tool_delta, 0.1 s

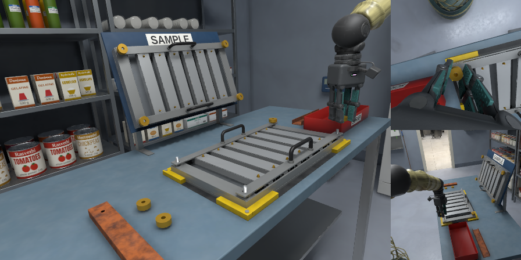R 419 199 703, 0 100 1, -99 0 -16, 25. Base. Camera 295, -2 29 96, 100 8 0

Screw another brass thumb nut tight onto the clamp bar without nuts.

R510498510499500487495 B500500500
